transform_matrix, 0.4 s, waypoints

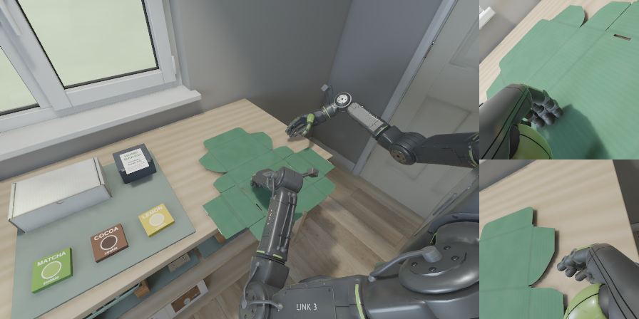R 609 -221 863, -12 88 -46, 89 -10 -44, 83, tips 15 -2 125, 21 96 126, 4 96 125, -12 97 122, -28 96 107. L 472 60 798, 6 -4 -100, -96 27 -6, 63, tips 15 -6 125, 21 -86 126, 4 -83 125, -12 -86 122, -27 -88 109. Base. Camera 133 454 1425, 58 -45 -68, -60 -80 2
right matrix: 0.431 0.894 -0.123 0.609 0.464 -0.103 0.880 -0.221 0.774 -0.436 -0.460 0.863; gripper: 0.083; thumb: 0.015 -0.002 0.125; index: 0.021 0.096 0.126; middle: 0.004 0.096 0.125; ring: -0.012 0.097 0.122; little: -0.028 0.096 0.107
left matrix: -0.270 -0.961 0.056 0.472 -0.963 0.267 -0.042 0.060 0.025 -0.065 -0.998 0.798; gripper: 0.063; thumb: 0.015 -0.006 0.125; index: 0.021 -0.086 0.126; middle: 0.004 -0.083 0.125; ring: -0.012 -0.086 0.122; little: -0.027 -0.088 0.109
base: 0.000 0.000 0.000

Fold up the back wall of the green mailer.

right matrix: 0.505 0.862 -0.050 0.629 0.207 -0.065 0.976 -0.211 0.838 -0.503 -0.211 0.863; thumb: 0.015 -0.002 0.124; index: 0.021 0.096 0.125; ring: -0.012 0.096 0.122; little: -0.028 0.097 0.107
left matrix: -0.266 -0.917 0.296 0.469 -0.963 0.267 -0.037 0.062 -0.046 -0.295 -0.954 0.788; gripper: 0.046; thumb: 0.016 -0.023 0.123; index: 0.021 -0.078 0.126; middle: 0.004 -0.081 0.125
